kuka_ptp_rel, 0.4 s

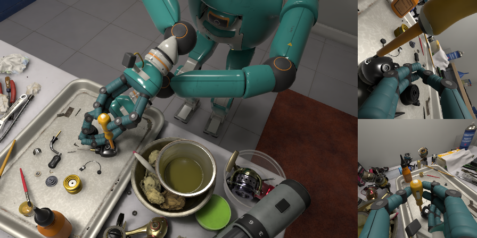R joints 153 31 -115 71 -121 67 15, 784 -22 901, 87 -24 -42, -30 -95 -8, 17, tips 0 -18 145, 12 15 146, -12 16 146. L joints 116 35 -75 70 -155 35 35, 796 -95 782, 81 -46 -35, 1 -60 80, 0, tips 0 7 145, 12 -1 145, -12 -2 146. Torso joints 230. Camera 1026 223 1375, -55 -20 -81, -46 88 9

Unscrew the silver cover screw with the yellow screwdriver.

R: PTP_REL {A1 -2.89, A2 -10.91, A3 0.81, A4 -17.92, A5 5.88, A6 10.29, A7 -1.71}
R: GRIP(1.7)
